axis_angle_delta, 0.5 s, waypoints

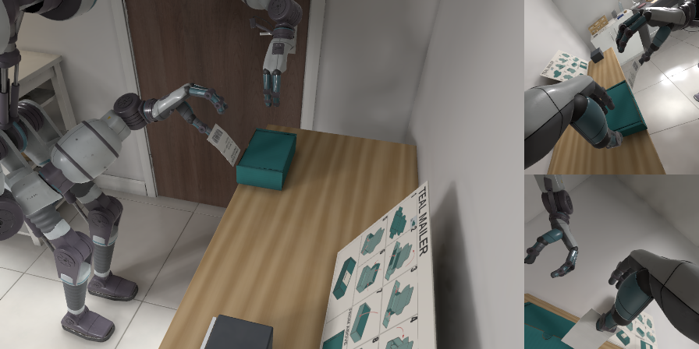R 555 66 999, 92 -1 -40, 40 -1 92, 74, tips 22 -2 153, 29 93 155, 6 92 155. L 672 257 985, 1 0 -100, -14 99 0, 54, tips 21 -19 154, 30 -95 155, 6 -92 155. Base. Camera 938 -922 1593, -19 77 -60, 97 25 2

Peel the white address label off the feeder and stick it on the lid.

right position: 3.7 2.3 0.2; rotation: 0.01 -0.99 0.11 1.4; gripper: 6.4; thumb: -0.1 0.4 0.0; index: 0.0 -1.1 0.0; middle: 0.0 -0.9 0.0
left position: 1.4 -1.5 -1.3; rotation: 0.59 0.40 0.70 0.4; gripper: 2.8; thumb: 0.1 -1.5 -0.1; index: 0.0 1.5 -0.1; middle: 0.0 1.2 0.0
base: 0.0 0.0 0.0
